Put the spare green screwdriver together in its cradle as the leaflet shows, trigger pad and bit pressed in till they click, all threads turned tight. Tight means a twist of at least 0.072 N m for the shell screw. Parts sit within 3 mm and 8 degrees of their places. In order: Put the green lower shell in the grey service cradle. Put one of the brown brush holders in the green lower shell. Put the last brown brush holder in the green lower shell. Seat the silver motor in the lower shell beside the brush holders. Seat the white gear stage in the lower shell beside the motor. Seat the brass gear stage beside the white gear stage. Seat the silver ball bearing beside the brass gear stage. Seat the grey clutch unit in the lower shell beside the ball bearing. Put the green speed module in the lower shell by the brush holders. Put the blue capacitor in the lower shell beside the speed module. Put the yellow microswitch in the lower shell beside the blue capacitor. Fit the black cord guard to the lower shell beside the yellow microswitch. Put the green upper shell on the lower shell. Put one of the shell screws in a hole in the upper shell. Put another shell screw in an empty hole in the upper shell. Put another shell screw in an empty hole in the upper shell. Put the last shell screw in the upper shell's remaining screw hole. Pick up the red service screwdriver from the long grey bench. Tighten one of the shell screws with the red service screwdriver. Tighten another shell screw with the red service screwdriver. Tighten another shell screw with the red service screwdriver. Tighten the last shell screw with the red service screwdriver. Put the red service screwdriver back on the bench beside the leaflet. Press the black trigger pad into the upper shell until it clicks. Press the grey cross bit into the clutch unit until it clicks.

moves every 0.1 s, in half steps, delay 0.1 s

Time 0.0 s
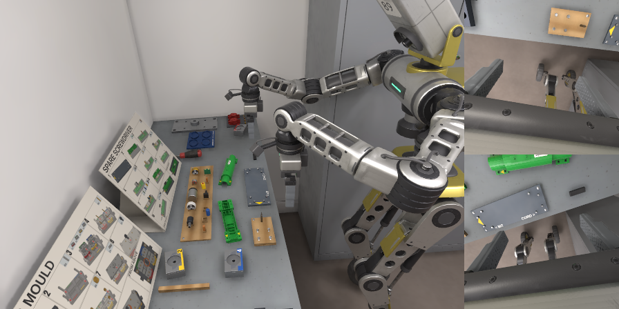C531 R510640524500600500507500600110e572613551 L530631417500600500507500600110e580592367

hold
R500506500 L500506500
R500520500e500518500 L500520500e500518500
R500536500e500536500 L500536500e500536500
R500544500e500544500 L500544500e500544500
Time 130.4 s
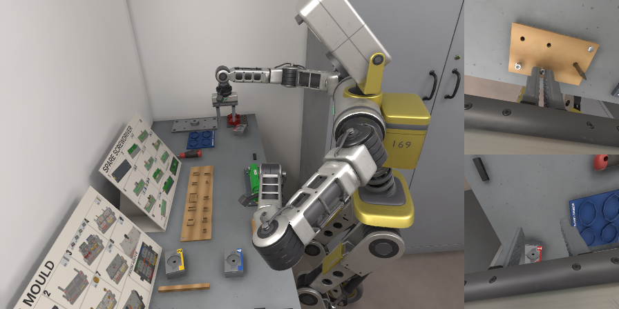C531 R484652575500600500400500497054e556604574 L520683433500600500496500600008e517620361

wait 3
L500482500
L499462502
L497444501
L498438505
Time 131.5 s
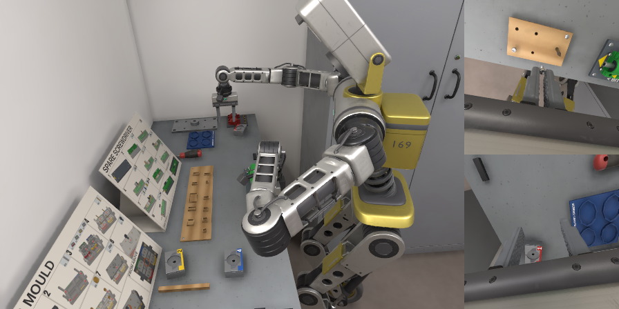C531 R484652575500600500400500497054e556604574 L520667440500600500496500600008e511616367

L499500602
L499502602
L500500600502498501500
L500504594
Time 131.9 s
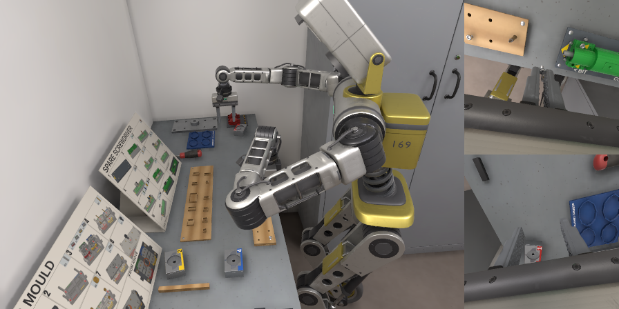C531 R484652575500600500400500497054e556604574 L520667462500600499496501600008e502620390

L499520567
L499538541
L499546517
L500542504
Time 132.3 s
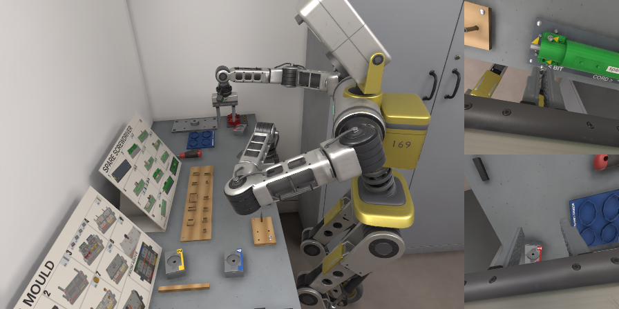C531 R484652575500600500400500497054e556604574 L520672475500600500495500600008e501623405

L500526500
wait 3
L500500500
L500502500
L500508500
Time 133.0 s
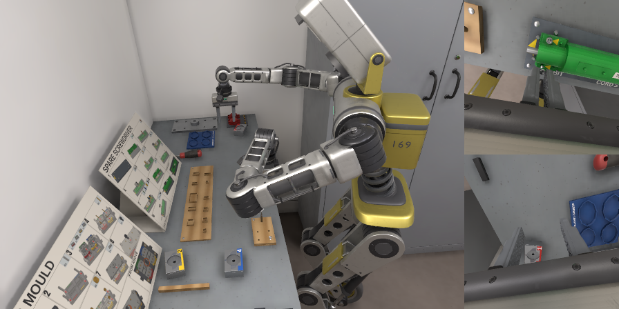C531 R484652575500600500400500497054e556604574 L519676475500600500495500600008e502625405

L500514500
L500516500
L498516499
L498510499
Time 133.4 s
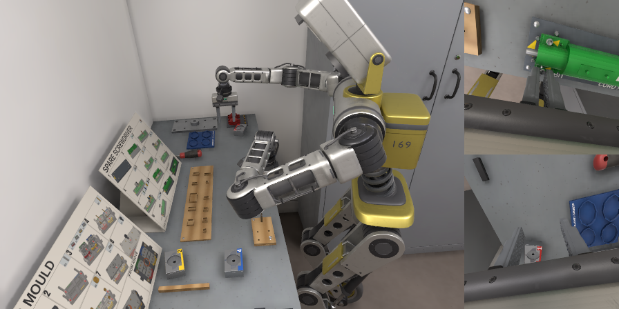C531 R484652575500600500400500497054e556604574 L519679475500600500495500600008e502626405

hold
hold
L500500500500500500510
hold
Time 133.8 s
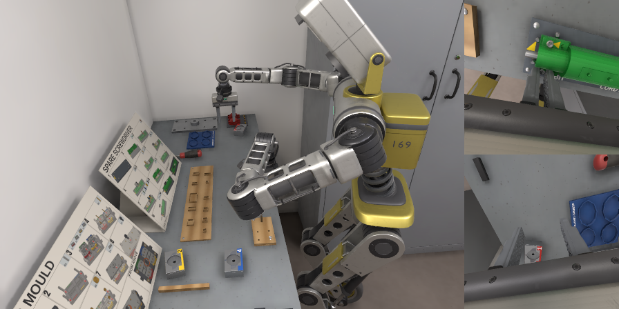C531 R484652575500600500400500497054e556604574 L519680475500600500495500600008e502627405

hold
hold
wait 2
L500482500
L501464498
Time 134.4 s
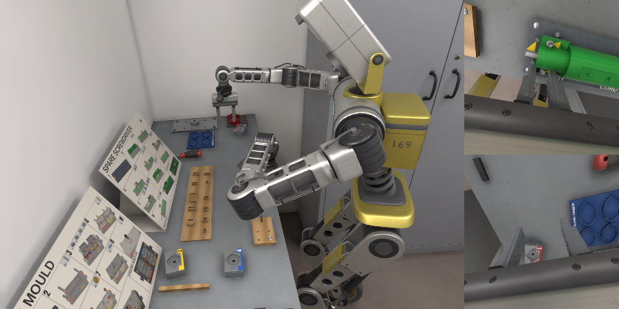C531 R484652575500600500400500497054e556604574 L519680475500600500495500600018e502627405

L500452489
L501452472500500500503
L502468442
L502490416
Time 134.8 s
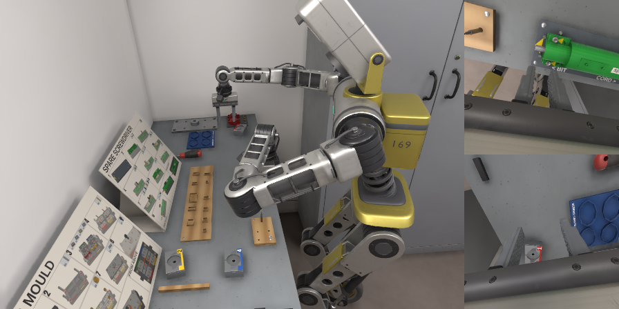C531 R484652575500600500400500497054e556604574 L519670471500600500495500600021e501623402

L502500405
L503500403
L503500403
L501500402
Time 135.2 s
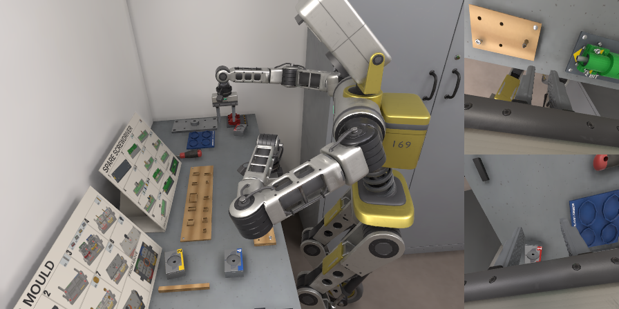C531 R484652575500600500400500497054e556604574 L520670450500600500495500600021e504620382

L493500407
L485502415498502499500
L488516432
L498528451
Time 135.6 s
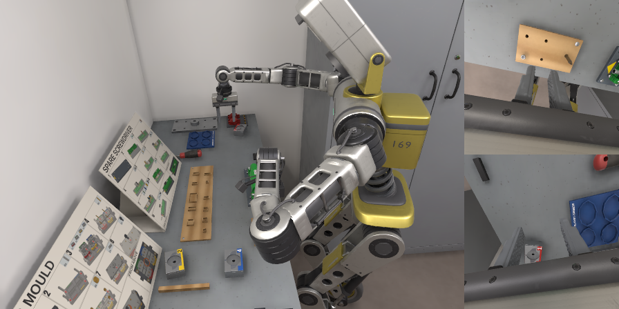C531 R484652575500600500400500497054e556604574 L518670431500600500496500600021e515614361

L510536472500500500500
L518536484
L514524493
hold
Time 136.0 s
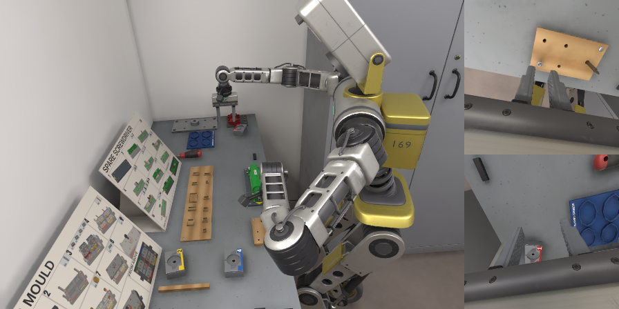C531 R484652575500600500400500497054e556604574 L520677425500600500496500600021e522614354

hold
L502500501
L500502500
L499512497
L498522495
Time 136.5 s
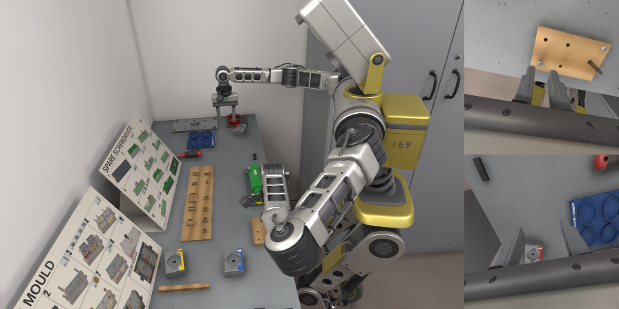C531 R484652575500600500400500497054e556604574 L520678425500600500496500600021e522615354

L498524495
L497522497
L498514499
L500506500
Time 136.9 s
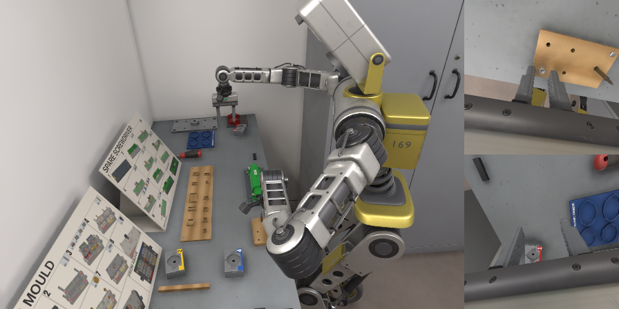C531 R484652575500600500400500497054e556604574 L520683424500600500496500600021e523616353

hold
L500500500500500500486
hold
hold
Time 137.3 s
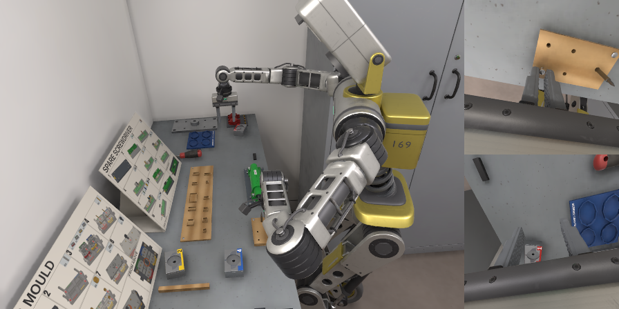C531 R484652575500600500400500497054e556604574 L520683424500600500496500600008e523616353

hold
hold
L500500500500500500497
L500500500500500500505
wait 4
L500480500
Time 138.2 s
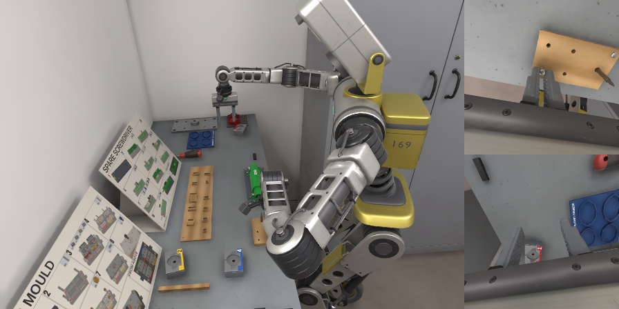C531 R484652575500600500400500497054e556604574 L520683424500600500496500600008e523616353

L497458501
L486440507
L476434516
L486444537
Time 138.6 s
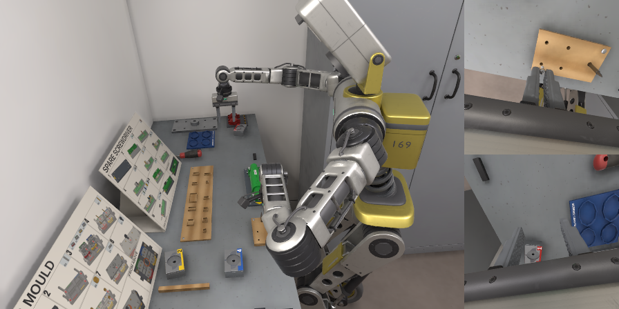C531 R484652575500600500400500497054e556604574 L519676425500600500496500600008e522613353

L504462561
L514480583
L513494595
L506500605
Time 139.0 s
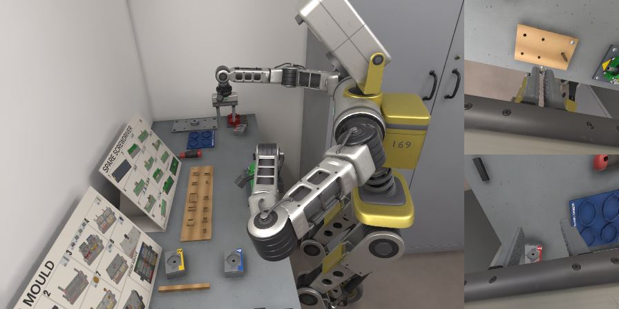C531 R484652575500600500400500497054e556604574 L518667437500600500496500600008e512615365

L500502609
L498500608
L496500608
L496500609
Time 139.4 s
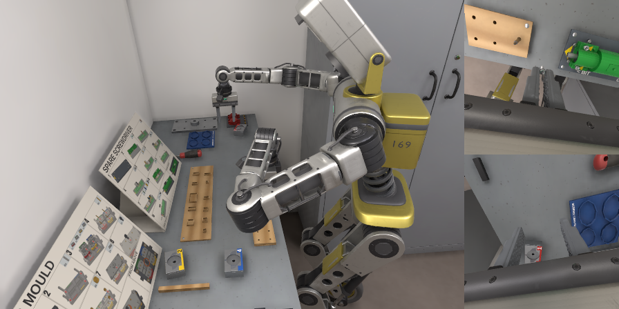C531 R484652575500600500400500497054e556604574 L519667460500600499496501600008e502620390

L496500609
L496500609
L496500609
L496500609
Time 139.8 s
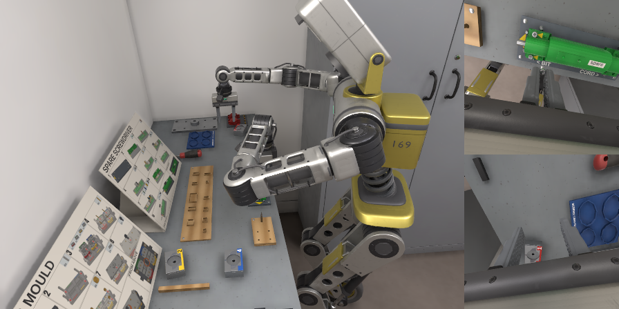C531 R484652575500600500400500497054e556604574 L518667483500600499496501600008e500621414

L496500608
L496500608
L495502601
L496520579502500501500
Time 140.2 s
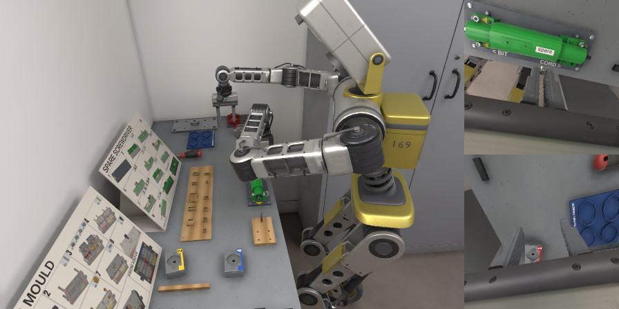C531 R484652575500600500400500497054e556604574 L518667506500600499496501600008e505618436

L495536550
L496546524
L497544507
L500528500
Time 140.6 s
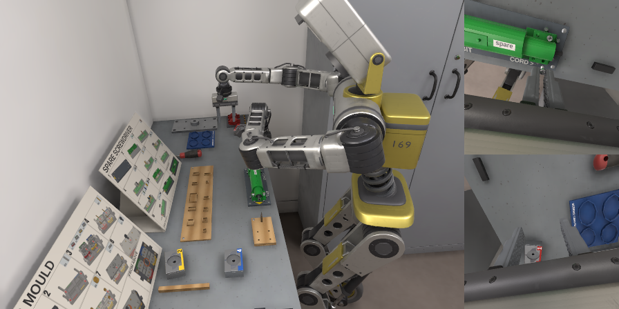C531 R484652575500600500400500497054e556604574 L517673519500600500496500600008e511618447

hold
hold
L498500499
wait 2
L500502500
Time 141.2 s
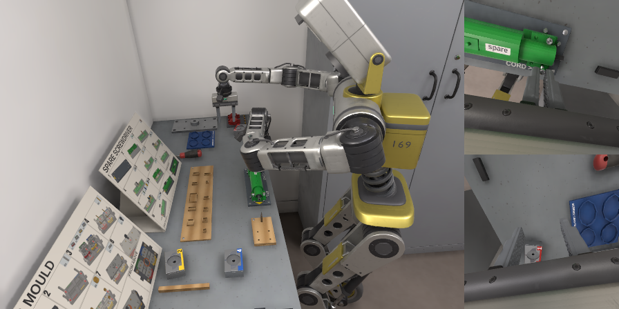C531 R484652575500600500400500497054e556604574 L517677519500600500496500600008e511620447

L500504500
L500508500
L500514500
L500516500
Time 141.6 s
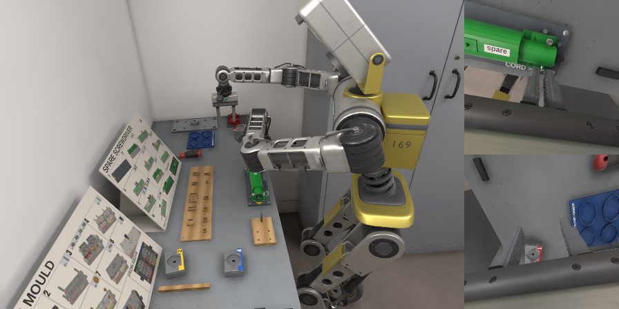C531 R484652575500600500400500497054e556604574 L517678519500600500496500600008e512620447

L502516501
hold
hold
L500500500
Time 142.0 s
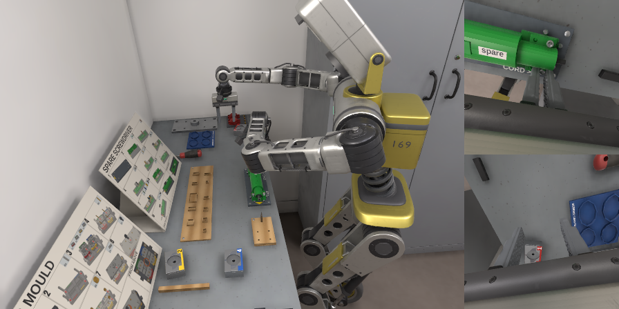C531 R484652575500600500400500497054e556604574 L517680519500600500496500600008e512621447

hold
L500500500500500500510
hold
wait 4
R497504488500480500500 L500482500
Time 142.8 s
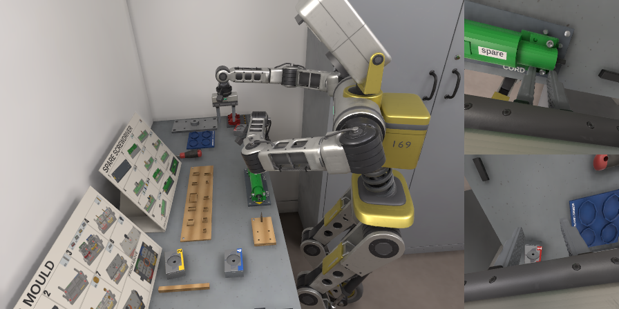C531 R484652575500600500400500497054e556604574 L517680519500600500496500600018e512621447

R495506476500460500490 L499464497
R492510468500448500500e492498494 L495448491500498500500
R491510466500442500500 L489442480500496500500
R493510462500438500500 L482444457500494500500e472488459
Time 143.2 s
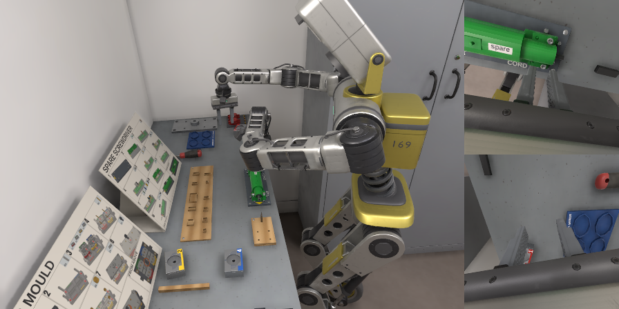C531 R483654570500600500404500473044e555605574 L517674518500600500495500600018e511618446

R495510463500438500500 L472450433500492500500e464490438
R493510462500438500500 L467454420500490500500e462488427
R492510464500438500500 L465456419498490499500e468486425
R492512464500438500500 L467458422498490499500e473484427
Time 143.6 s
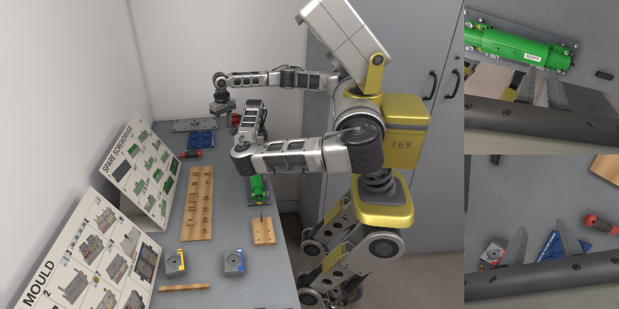C531 R481656562500600500426500433044e552605572 L512662505500600501490499599018e503615434

R492512464500438500500 L469460427498490499500e474464430
R492512464500438500500 L476468441500492500500e480464441
R494510464500438500500 L485478459
R495510467500444500500 L494488480498498499500
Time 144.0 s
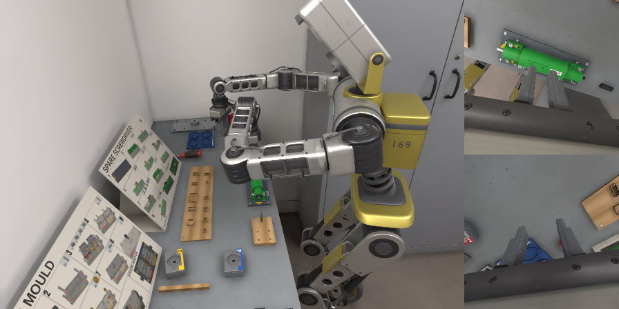C531 R479658555500600500464500407044e550606569 L505654490500600501483499598018e498610419

R494508473500454500500 L496496494
R497506486500474500500
hold
hold
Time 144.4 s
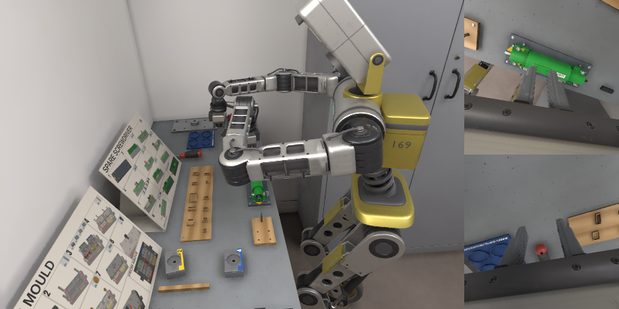C531 R478660549500600501496501400044e548607568 L504653487500600500482500598018e497609417

hold
B500500502
B500500508
B500500518
B500500527
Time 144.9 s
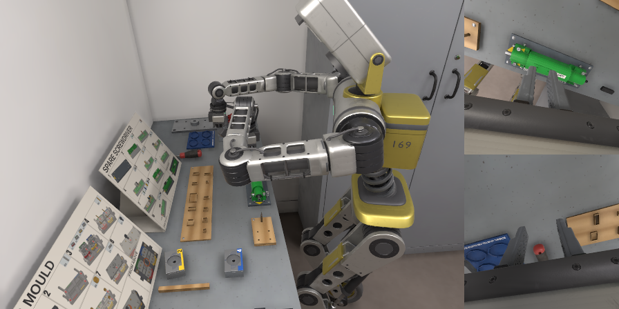C531 R478660548500600501497501400044e547607567 L504653487500600500481500598018e498609416

R497500497 B500500536
R499500497500498500500 B500500544
R499498497 L501500498 B500500553
B500500560
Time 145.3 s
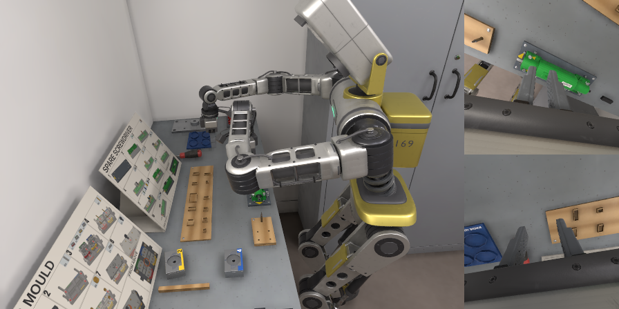C531 R469660535500600501508500400044e536607561 L501653477500600500471500596018e503609406

L499500497 B500500566
B500500570
B500500575
R499500497 B500500579
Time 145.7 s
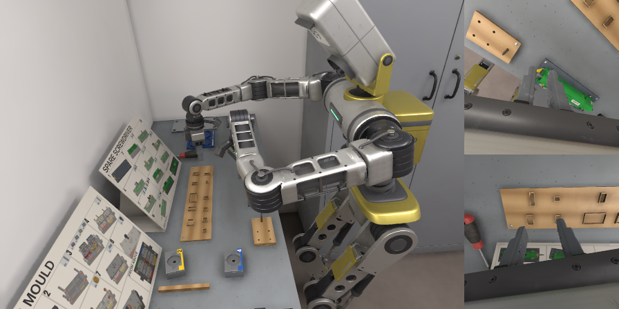C531 R456660509500600501527500404044e517607547 L499653458500600500453500588018e514609388

B500500581
B500500582
B500500582
B500500582
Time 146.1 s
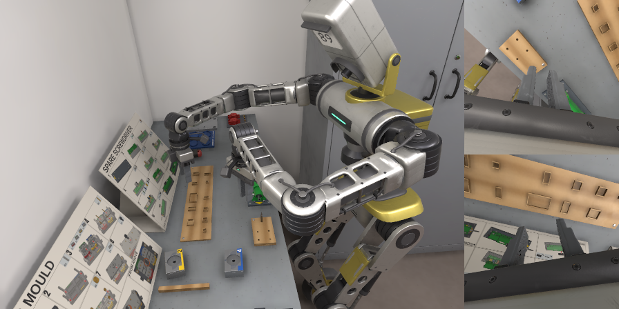C531 R448660473500600501550501413044e498607525 L502653435500600500433500575018e533609371

B500500580
B500500576
B500500572
R499500502 B500500567
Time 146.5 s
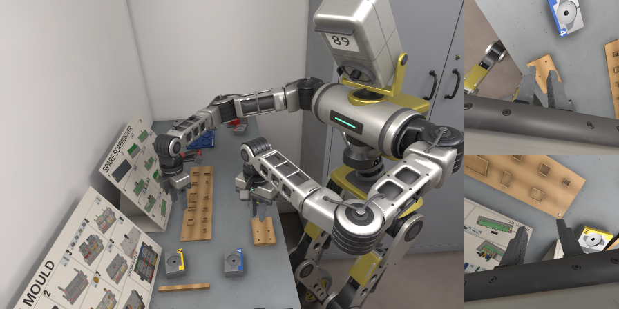C531 R449660437500600501569501427044e485607500 L510653413500600500418500557018e556609358

B500500561
B500500555
B500500547
R501500503 L499500502 B500500539
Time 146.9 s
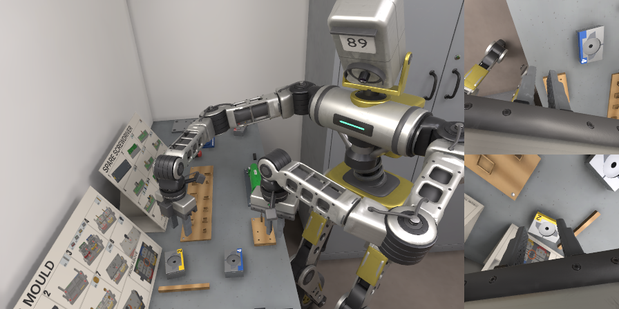C531 R455660410500600501581501442044e479607478 L520653398500600500408500540018e575609352

B500500530
B500500521
R497500501 B500500511
L499500502
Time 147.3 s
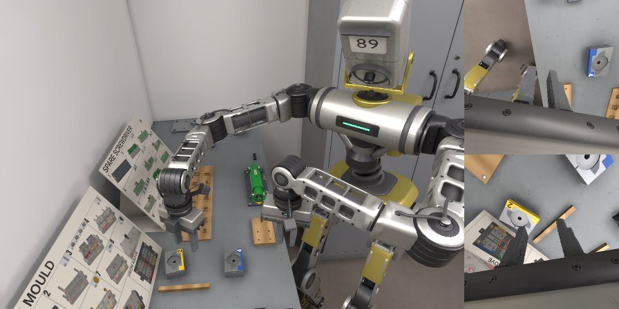C531 R460660397499600500586501450044e477607467 L526653391500600500405500531018e585609351

R499500502
hold
hold
hold
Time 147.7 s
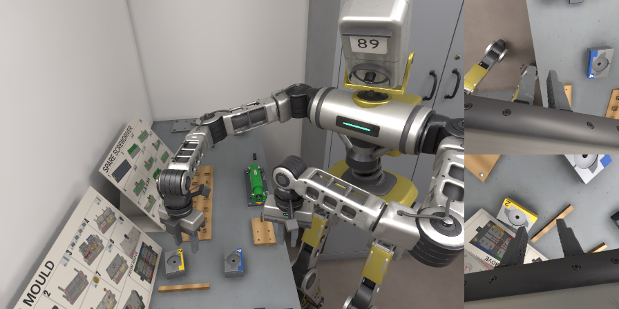C531 R460660397499600500587501450044e477607467 L527653391500600500405500531018e586609351

R502502516500518500500
R503502532500536500500
R506504546500552500500
R508504552500560500500
